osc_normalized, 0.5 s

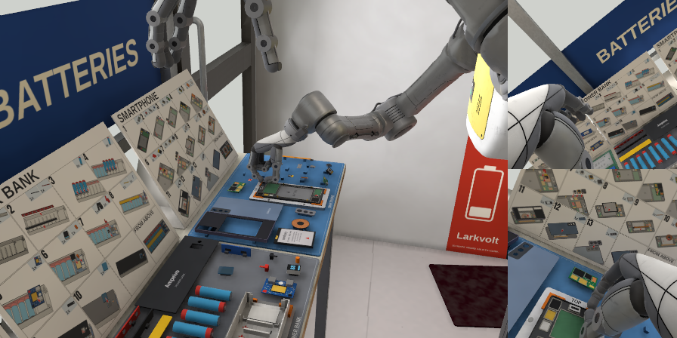R 589 -80 887, 6 16 -98, 99 -11 4, 0, tips 18 42 122, 20 59 124, 7 47 80, -11 43 71. L 483 506 1345, 0 0 -100, -100 0 0, 104, tips 9 10 133, 25 -112 135, 6 -113 135, -11 -113 131. Base. Camera 299 1016 1464, 25 -87 -43, -96 -27 -1

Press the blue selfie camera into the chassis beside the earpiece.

[0.000, 0.001, -0.057, 0.000, 0.000, 0.000, 1.00, -0.003, 0.017, -0.009, 0.001, -0.019, -0.012, 0.001, -0.001, -0.023, 0.000, 0.000, -0.019, -0.002, -0.001, 0.002, 0.000, 0.000, 0.000, -1.00, 0.000, 0.000, 0.000, 0.000, 0.000, 0.000, 0.000, 0.000, 0.000, 0.000, 0.000, 0.000, 0.000, 0.000, 0.000]
